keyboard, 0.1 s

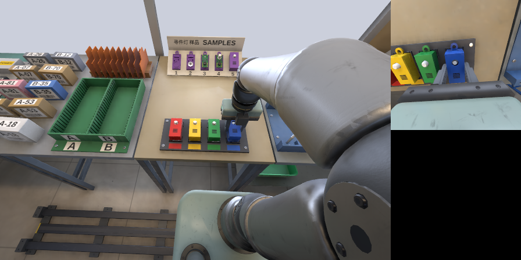R 135 469 312, 0 100 0, 100 0 -3, 39. Camera 513, 0 84 54, 100 0 0

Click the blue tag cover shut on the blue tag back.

> f5 x11
